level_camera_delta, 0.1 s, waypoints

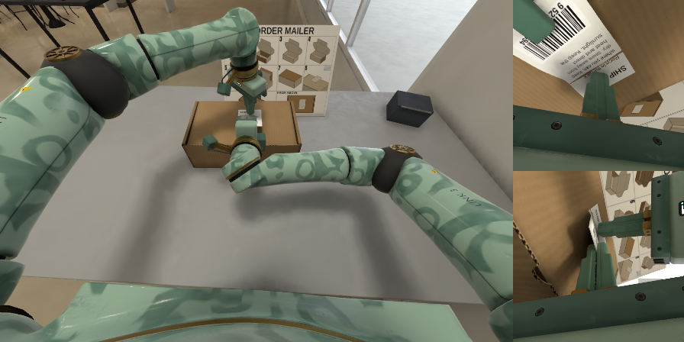R -23 336 384, 0 29 96, 0 -96 29, 0. L -20 347 468, 7 99 12, -66 -5 75, 0. Base. Head 3 56. Camera 474, 0 83 56, 100 0 0

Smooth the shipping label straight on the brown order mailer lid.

R500501501500500500500 L500500501500499499503 B500500500
